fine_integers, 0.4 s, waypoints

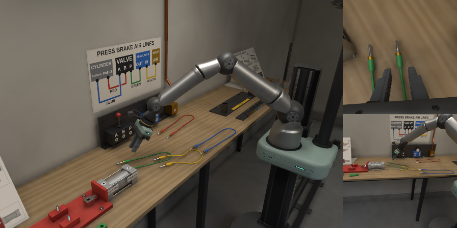R 554 -516 924, 45 -24 -86, -46 -89 0, 26. Camera 1304 294 1598, -71 -56 -42, -62 78 2
55428,-51563,92392,28320,-6954,7658,2644

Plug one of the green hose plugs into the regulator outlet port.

58410,-53070,87164,28642,-6043,7760,2645
